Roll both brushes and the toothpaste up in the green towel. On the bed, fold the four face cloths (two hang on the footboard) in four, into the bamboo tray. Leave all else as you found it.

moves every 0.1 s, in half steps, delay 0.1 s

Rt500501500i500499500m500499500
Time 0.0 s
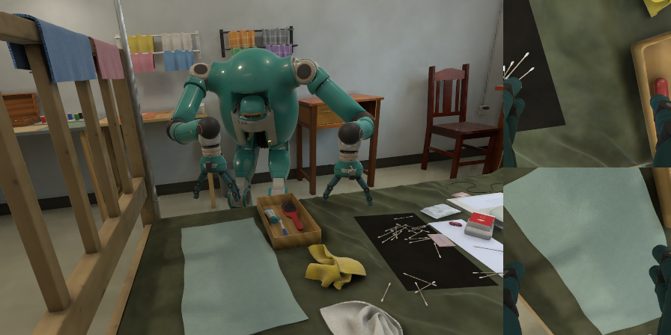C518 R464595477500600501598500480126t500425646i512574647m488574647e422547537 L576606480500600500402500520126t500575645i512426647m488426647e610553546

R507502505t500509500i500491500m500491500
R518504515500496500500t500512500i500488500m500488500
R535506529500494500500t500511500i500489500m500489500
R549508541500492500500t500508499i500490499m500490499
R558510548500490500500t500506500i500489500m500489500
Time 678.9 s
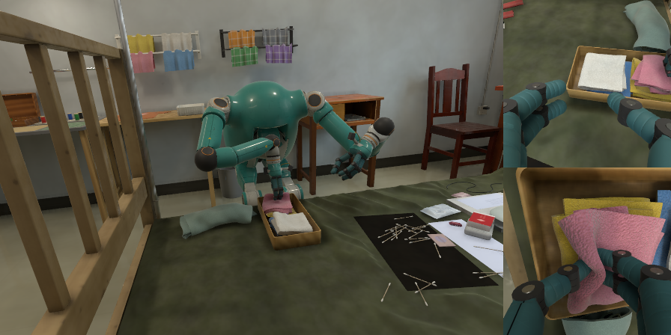C518 R517627540503598483518482403002t500496644i512514646m488515646e453571510 L573587497426561472471508595042t500530646i512471647m488471647e620592576

R501482494498500500500
R504468487
R506458483496500499500e506470487
R503456479e504466487
R505456479498498500500e502464488
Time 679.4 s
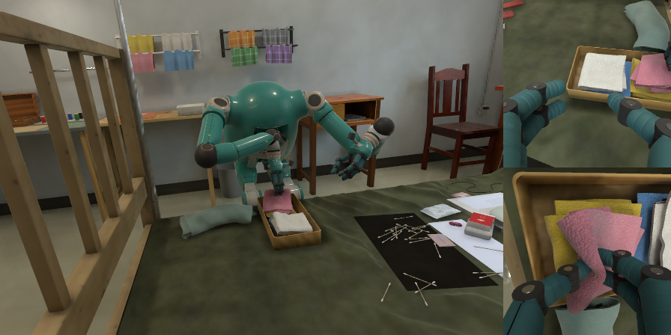C518 R518618536504598480518480404002t500496644i512514646m488515646e453565507 L573587497426561472471508595042t500530646i512471647m488471647e620592576

R505458477e502452484
R506458475e501442482
R506458473502498502500e498448486
R506458473e495460491
R508462471
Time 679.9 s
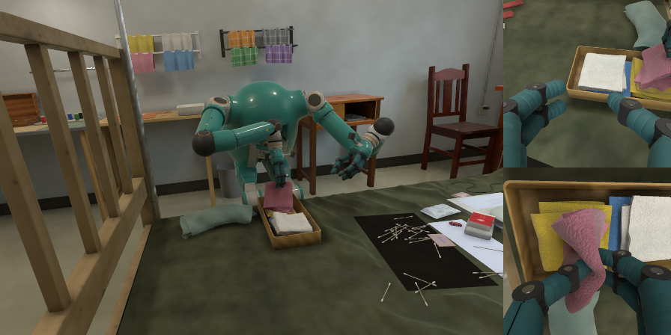C518 R520608530503598481519480404002t500496644i512514646m488515646e453555504 L573587497426561472471508595042t500530646i512471647m488471647e620591576

R508464469502498500500
R509466464502496502500
R509466462
R508468460500498502500
R510474458500496500500
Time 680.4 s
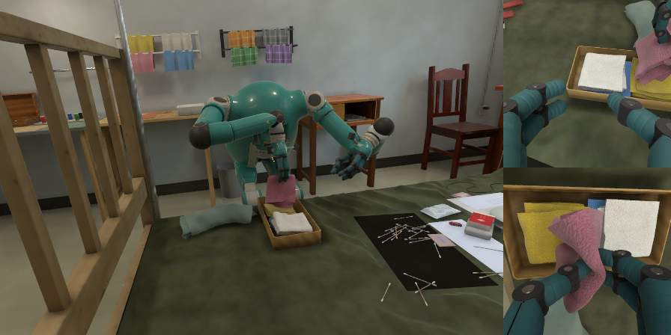C518 R522598519503598482522482404001t500496644i512514646m488515646e452546503 L573587497426561472471508595042t500530646i512471647m488471647e620591576

R510484458
R512490456500498500500
R512496456498498500500
R512500456
R509500454496498501500
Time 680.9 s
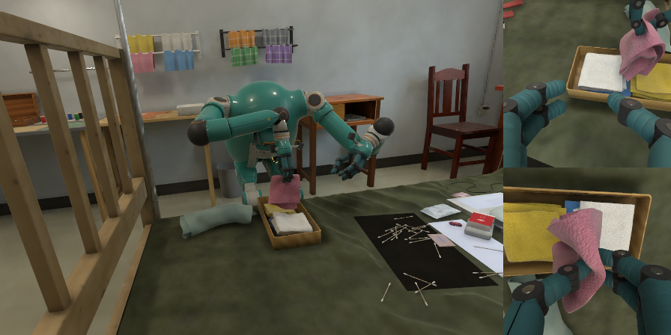C518 R525595509503598482524482405001t500496644i512514646m488515646e451544502 L573587497426561472471508595042t500530646i512471647m488471647e620591576

R509500454
R510500456
R511500462498498500500e504490497
R508498471496498499500
R503498479
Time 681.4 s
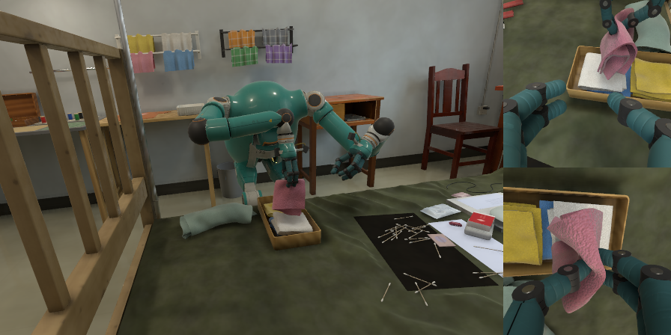C518 R528595497503598480525480405001t500496644i512514646m488515646e452542502 L573587497426561472471508595042t500530646i512471647m488471647e620592576

R503500490
R501500496
hold
hold
hold
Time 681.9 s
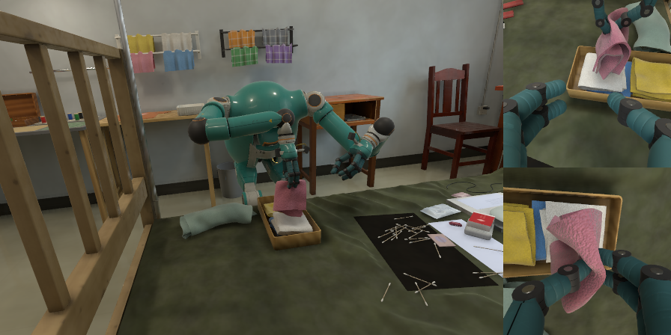C518 R529595495504598479525479405001t500496644i512514646m488515646e452542502 L573587497426561472471508595042t500530646i512471647m488471647e620592576

hold
hold
hold
hold
hold
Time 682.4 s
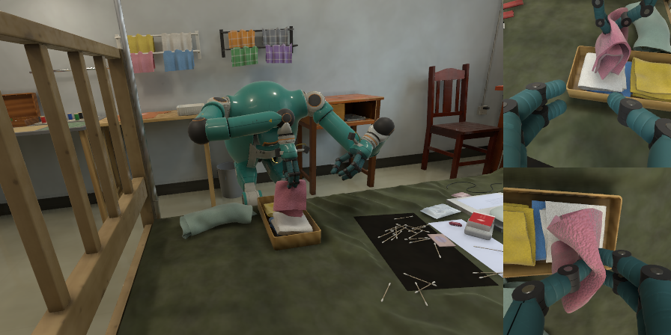C518 R529595495504598479525479405001t500496644i512514646m488515646e452542502 L573587497426561472471508595042t500530646i512471647m488471647e620592576

hold
hold
hold
hold
hold
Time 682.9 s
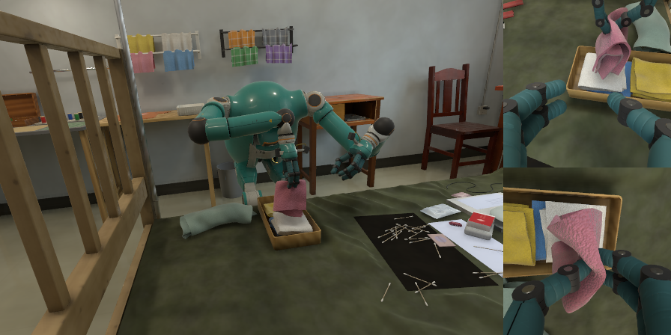C518 R528595495504598479525479405001t500496644i512514646m488515646e452542502 L573587497426561472471508595042t500530646i512471647m488471647e620592576

hold
R499506504
R499514510
R498522516498500500500
R497526523496500499500
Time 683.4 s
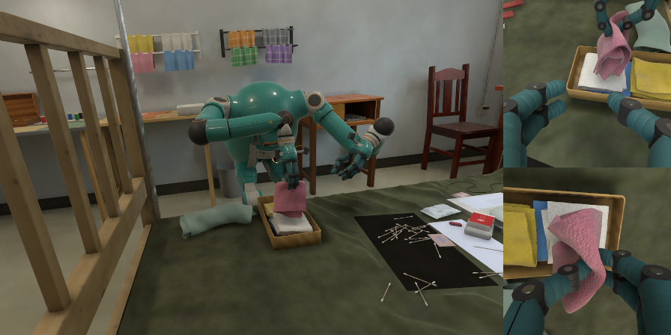C518 R528597496504598479525479406001t500496644i512514646m488515646e452543502 L573587497426561472471508595042t500530646i512471647m488471647e620592576

R496528525494500499500
R494528525
R494526527496500499500
R494526529494500499500
R494524529
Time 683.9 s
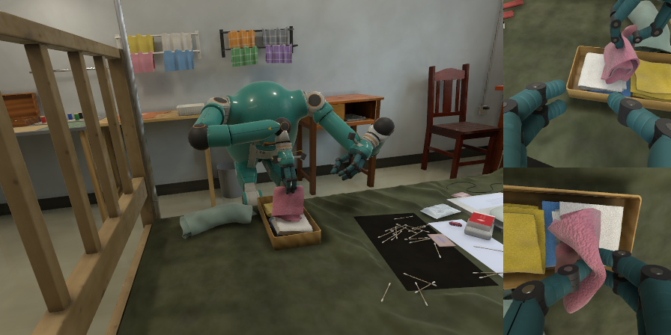C518 R527605504505596474525473407001t500496644i512514646m488515646e451549503 L573587497426561472471508595042t500530646i512471647m488471647e620592576

R494522529496500499500
R494522529496500499500
R494522531
R492522531498500500500
R493522533e505512503
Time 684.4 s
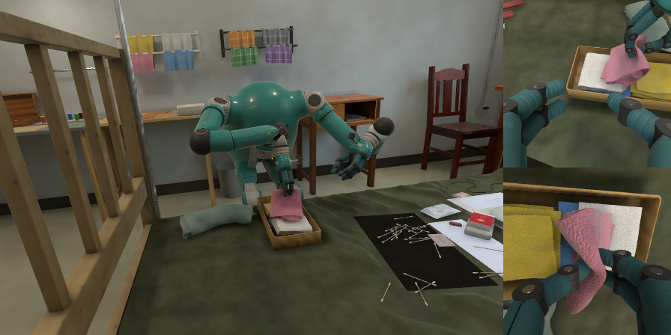C518 R525611512505596471524470408001t500496644i512514646m488515646e452554504 L573587497426561472471508595042t500530646i512471647m488471647e620592576

R492520531498500500500e507510503
R494518531
R492520531
R492520531
R492520531502500500500
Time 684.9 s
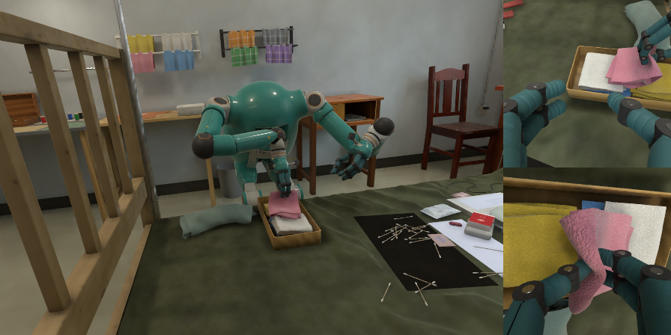C518 R523616520505595470524470408001t500496644i512514646m488515646e453557505 L573587497426561472471508595042t500530646i512471647m488471647e620591576

R492520531
R492520531502500502500
R494520531504500501500
R494520531
R492518531504500501500e505512503
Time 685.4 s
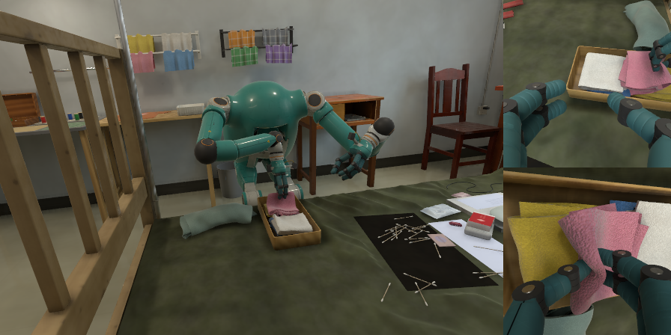C518 R521621529505596472524472407001t500496644i512514646m488515646e454563506 L573587497426561472471508595042t500530646i512471647m488471647e620591576

R492516531508500501500
R492516531510500501500
R492516531508500501500
R494514527506500501500
R495510521506500501500
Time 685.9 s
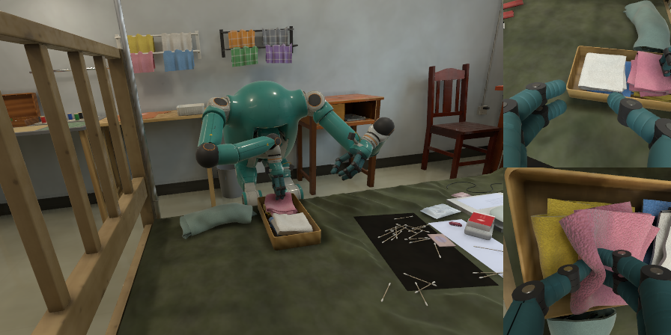C518 R519626537504598479525478406001t500496644i512514646m488515646e455567508 L573587497426561472471508595042t500530646i512471647m488471647e620591576

R496506513504500501500
R499502506
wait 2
Rt500508496m500493498
Rt500501498i500496498m500497499
Rt500489501i500504500m500504500
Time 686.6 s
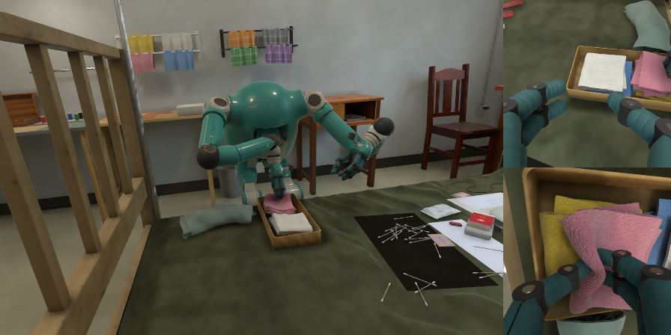C518 R518627540503598481525481405002t500496644i512514646m488515646e455569509 L573587497426561472471508595042t500530646i512471647m488471647e620591576

Rt500481501i500509500m500508500
Rt500481501i500511501m500509501
Ri500507501
Rt500495500
Ri500501500m500501500
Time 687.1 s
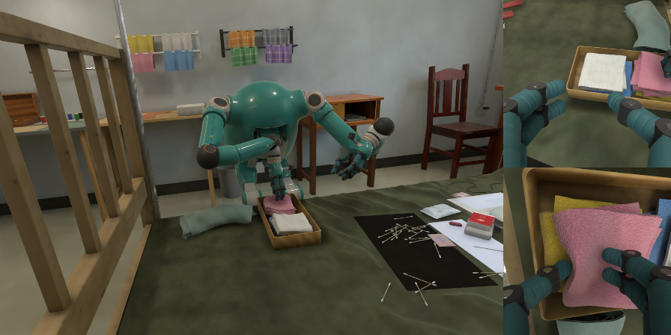C518 R518627540503598481525481405031t500475645i512523647m488523647e455569509 L573587497426561472471508595042t500530646i512471647m488471647e620591576

hold
hold
R500498500
hold
hold
R500498500
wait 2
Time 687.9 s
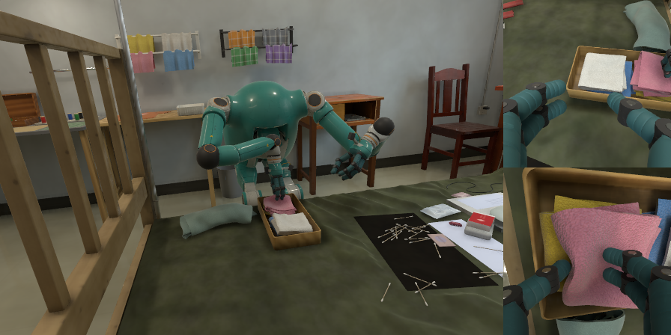C518 R518626540503598481525481405032t500474645i512524647m488524647e455569509 L573587497426561472471508595042t500530646i512471647m488471647e620591576

hold
R499492504
R499480508
R499466508
R497458507e508474489
R496452503502502500500e510456482
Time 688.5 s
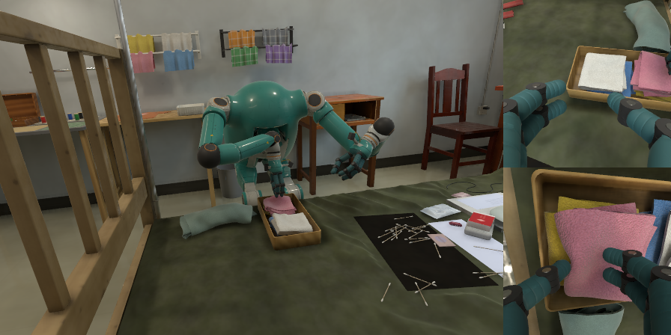C518 R518621541503598481525481405032t500474645i512524647m488524647e457566507 L573587497426561472471508595042t500530646i512471647m488471647e620591576

R496452499502504500500e509444480
R495452495502504500500e502450484
R494454489502504500500e493462491
R493458483504502501500e485468492
R493458477504502501500e479466493
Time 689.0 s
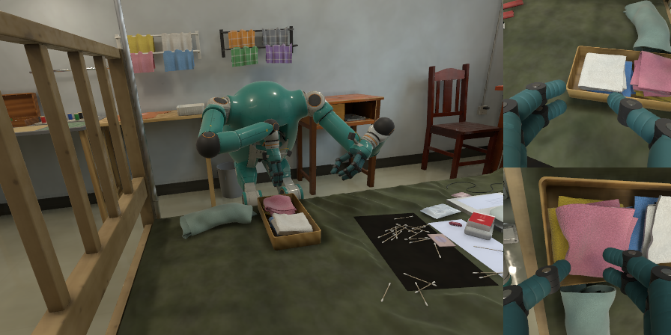C518 R517609540503598482522482404032t500474645i512524647m488524647e457555504 L573587497426561472471508595042t500530646i512471647m488471647e620591576

R490460471504504499500
R489460467
R489466465502502502500 L500500500
R491470467502502502500
R494478473502502500500
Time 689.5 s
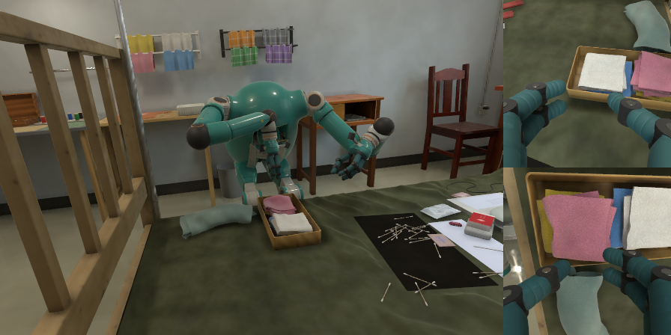C518 R514598531502599485519485403032t500474645i512524647m488524647e448546503 L573587497426561472471508595042t500530646i512471647m488471647e620592576

R495486481502502500500
R497494490
hold
hold
R493496495498502500500t500496500i500505500m500505500 L502498502t500504500i500496500m500496500
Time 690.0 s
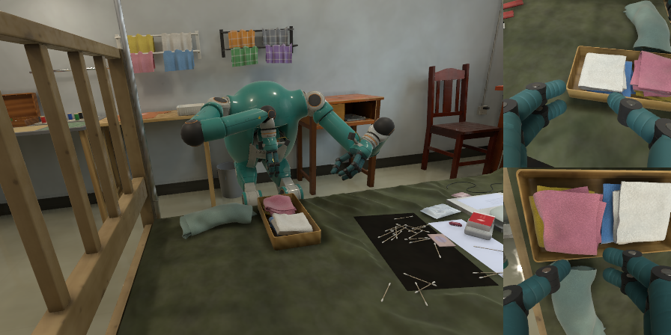C518 R513595528503599486518486403032t500474645i512524647m488524647e445544503 L573587497426561472471508595042t500530646i512471647m488471647e620591576

R486492490496502499500t500487500i500513500m500513500 L503494504500498498500t500513500i500488500m500488500
R477484483495504497500t500480500i500521500m500521500 L505488505t500521500i500480500m500480500
R471480478493504495500t500476500i500525500m500525500 L507486507498498498500t500520500i500480500m500480500
R468478474493506495500 L507484507498498498500
R466478475493506495500 L507486509499498496500
